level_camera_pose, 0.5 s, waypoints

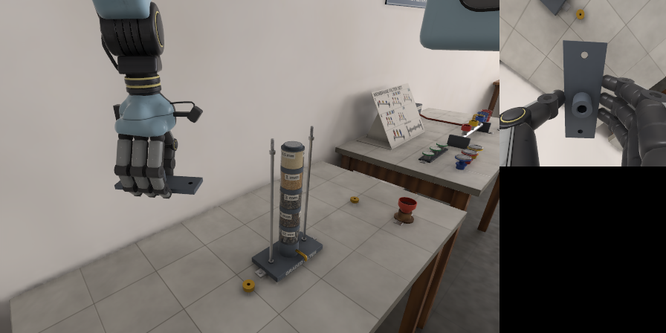R -194 261 517, -1 100 0, -16 0 -99, 51, tips 0 -39 175, 30 35 178, 0 35 178, -30 35 178. Base. Camera 568, -1 42 91, 100 2 0
R452565379499600500484500401051t500500500i500500500m500500500r500500500 B500500500

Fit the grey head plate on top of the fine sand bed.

R491537388500600500531500405036t500514497i500492499m500492499r500492499
